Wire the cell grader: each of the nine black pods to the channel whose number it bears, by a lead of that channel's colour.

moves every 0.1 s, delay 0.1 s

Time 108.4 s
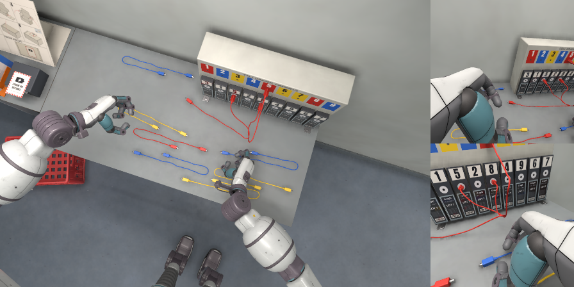C581 R508813288461580546576500564015t524533633i526583635m509554593e581765155 L420755314557580480476493403013t524466634i526418635m509446593e307716211

R494502507500502500500
R490505512500502500500
R488509515500502500500
R488510514500502500500e484506513
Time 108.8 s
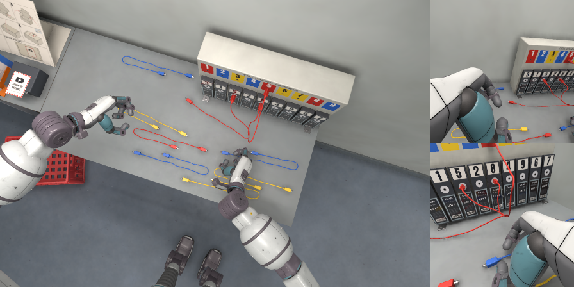C581 R505813290462580546578500563015t524533633i526583635m509554593e577767157 L419755313557580480476493403013t524466634i526418635m509446593e307716211

R491512510e488505510
R495511506e492504505
R497512502e495504501
R500506501e498502500
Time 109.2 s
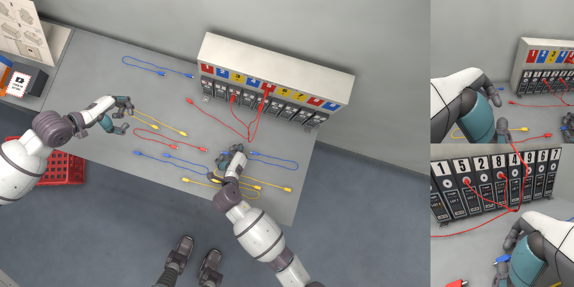C581 R501818295463580547579501562015t524533633i526583635m509554593e572769161 L419755313557580480476493403013t524466634i526418635m509446593e307716211

R500503500e499501499
Re499500499
Rt499500501
hold
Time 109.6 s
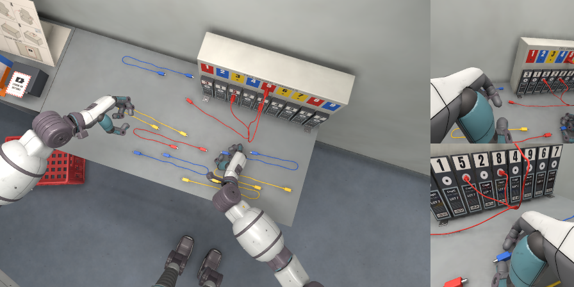C581 R501820295463580547579500562015t525534633i526583635m509554593e571770161 L419755313557580480476493403013t524466634i526418635m509446593e307716211

Rt499502501i500497500
Rt499504500i500495500
hold
Ri500495500
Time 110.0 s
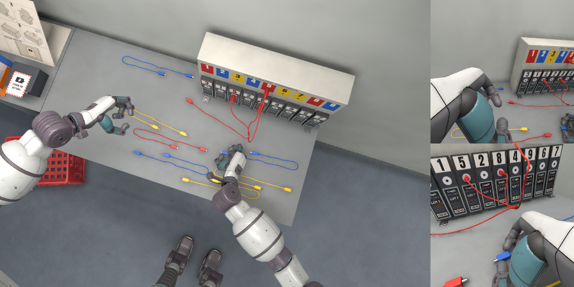C581 R501820295462580547579501562012t525535633i526580635m509554593e571769161 L419755313557580480476493403013t524466634i526418635m509446592e307716211

Rt499502500i500495500
Rt499502500i500495500
Rt499498500i500499500
Rt499502500i500498499m500500499
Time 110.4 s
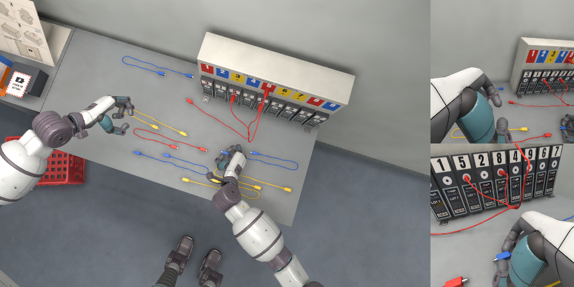C581 R501820295463580547579501562007t525537633i526575636m509554593e571769161 L419755313557580480476493403013t524466634i526418635m509446593e307716211

R501502500t500504499i501496498m500500496
Rt500506499i501494498
Rm500500496
Rt499505499i500496499m500500496
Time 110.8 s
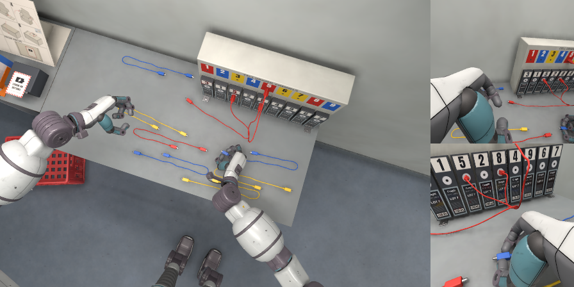C581 R501820295463580547579501562003t525539632i527572634m509554589e571770161 L419755313557580480476493403013t524466634i526418635m509446593e307716211

Rm500500496
Rt499505499i500496499m500500496
Ri501496499m500500496
Rt500505498i501495498m500500496
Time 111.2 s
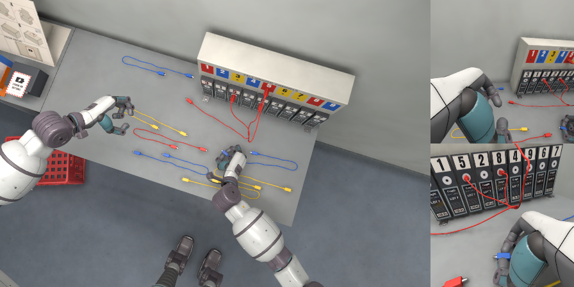C581 R501820295463580547579501562002t525540632i527571635m509555585e571770161 L419755313557580480476493403013t524466634i526418635m509446593e307716211

R501500501t500506498m500500496
R501496501m500501497
R501491501t499505499m500501498
R500488500t499503499i500497499
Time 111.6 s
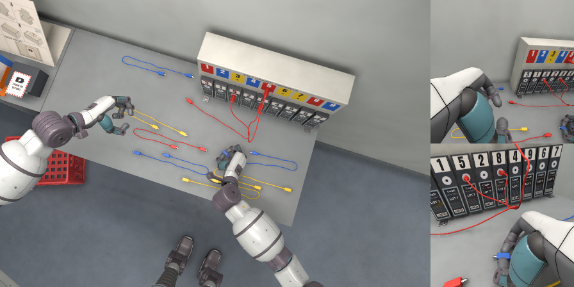C581 R501819295463580547579501562001t525541633i527570635m509555580e571769161 L419755313557580480476493403013t524466634i526418635m509446593e307716211

R500486499t499502499i500498499m500500501
R500485500m500499503e505495503
R500486500m500499504e505495504
Re503498502
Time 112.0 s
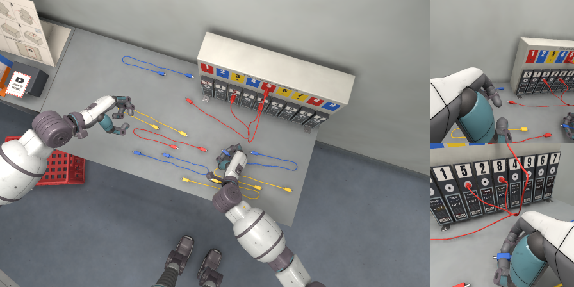C581 R501814295463580547579500562002t524541633i527571635m509555580e573768162 L419755313557580480476493403013t524466634i526418635m509446593e307716211

R500499500
hold
hold
hold
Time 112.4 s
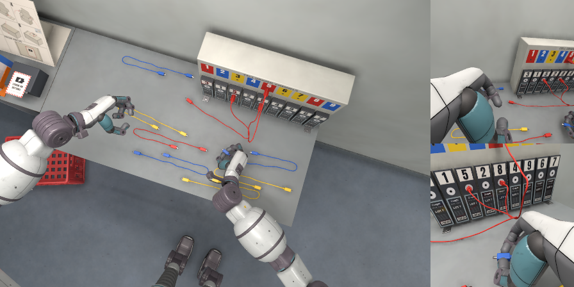C581 R501812295463580547579500562002t524541633i527571635m509554583e574768162 L419755313557580480476493403013t524466634i526418635m509446593e307716211

hold
R499501500
hold
hold
hold
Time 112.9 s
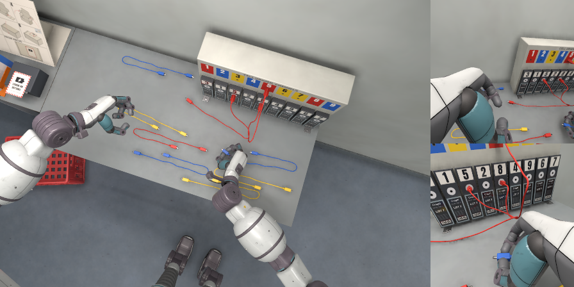C581 R501812295463580547579500562002t524541633i527571635m509554583e573768163 L419755313557580480476493403013t524466634i526418635m509446593e307716211

R501493498500502501500t501504499i501497499m500500501
R502485496499504502500t501506498i501494498
R503481492497507504500t501508497i501493496m500501498e501499500
R505483489496510506500m500501497e500500499
